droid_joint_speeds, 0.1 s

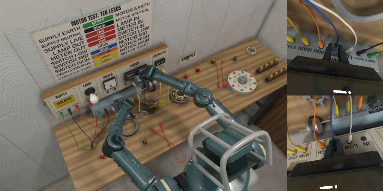R joints 101 -8 -102 28 89 -68 39, 709 -12 195, 51 0 -86, 0 100 0, 11. L joints 99 20 -122 68 77 -45 61, 685 152 60, 58 1 -82, -1 100 0, 20. Torso joints 366. Base. Camera -56 379 1288, 49 -27 -83, -48 -88 -1

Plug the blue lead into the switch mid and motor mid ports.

[0.00, 0.00, 0.00, 0.00, 0.00, 0.00, 0.00, 1.00, 0.02, 0.06, 0.00, 0.12, -0.04, 0.01, 0.08, 0.76, 0.000, 0.000, 0.000, 0.00]
